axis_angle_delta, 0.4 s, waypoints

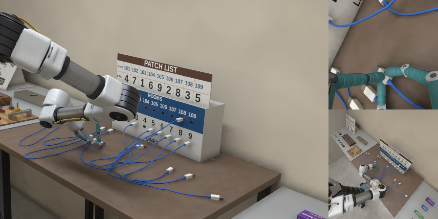R 543 33 15, 70 1 -71, -71 -1 -71, 5, tips 0 -4 194, 11 3 198, -11 3 198. Base. Camera -512 -1253 646, 72 64 -28, 68 -73 7

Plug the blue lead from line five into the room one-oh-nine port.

position: 0.0 -0.1 1.6; gripper: 2.1; thumb: 0.0 1.1 -0.4; index: -3.1 -1.2 -1.5; middle: 3.0 -1.3 -1.5
base: 0.0 0.0 0.0
